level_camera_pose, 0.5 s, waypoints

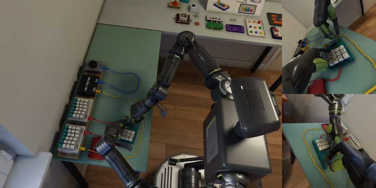R 31 1091 540, -2 100 -4, -93 -3 -36, 6, tips 15 37 123, 23 59 124, 6 59 125, -10 43 56, -22 42 51. L -74 1127 468, 2 99 10, -18 10 -98, 0, tips 33 -78 94, 29 -110 121, 6 -40 64, -10 -38 59, -22 -38 55. Base. Camera 1140, 4 84 55, 100 -4 0
R508773385498600496407497464006t500500500i500500500m500500500r500500500l500500500 L481782367502599510482510402000t500500500i500500500m500500500r500500500l500500500 B500500500

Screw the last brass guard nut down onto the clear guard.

R507773385499600502423498564000t502512496i499494498m500493497l501500500 L482786366500600504482504402000t500499500i499513504
